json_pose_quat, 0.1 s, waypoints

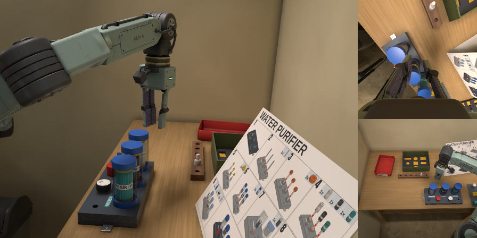R 650 -15 195, -1 1 -100, 72 -70 -2, 28. Base. Camera 530 -863 459, 20 94 -29, 98 -20 4
{"arm": {"position": [0.650, -0.015, 0.195], "rotation": [0.006, -0.922, -0.388, 0.005], "gripper": 0.028}, "base": [0.000, 0.000, 0.000]}

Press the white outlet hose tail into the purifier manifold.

{"arm": {"position": [0.756, 0.041, 0.152], "rotation": [0.000, -0.979, -0.204, 0.001]}}
